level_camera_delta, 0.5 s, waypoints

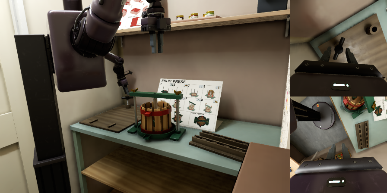R 47 13 830, 0 100 0, 84 0 55, 20. L -167 355 1628, 24 96 10, 37 0 -93, 47. Base. Camera 495, -1 23 97, 100 5 0

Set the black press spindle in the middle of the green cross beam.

R500500501500500500500 L500538499499501501500 B500500500
